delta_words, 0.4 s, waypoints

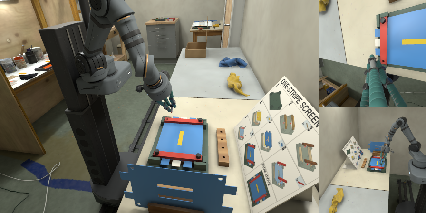R 17 460 755, 29 84 46, 48 30 -83, 20. Base. Camera 572, -4 52 85, 100 7 0

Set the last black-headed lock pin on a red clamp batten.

R left 28 down 11 near 17 tipaway 1 cw 8 tipright 3 close 11 B500500500
